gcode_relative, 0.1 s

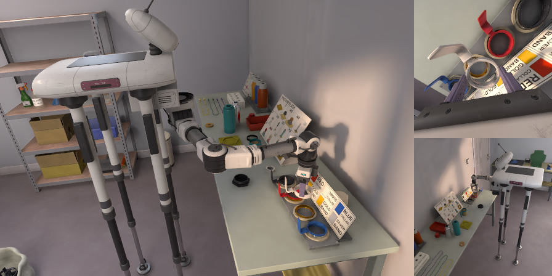R 707 -320 921, 0 0 -100, 57 82 0, 70. Base. Camera 247 -1196 1669, 8 88 -46, 99 -13 -8

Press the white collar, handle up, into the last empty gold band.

G91 G1 X-0.1 Y-8.9 Z-16.7 A0.3 B-0.3 C3.0 S60.2
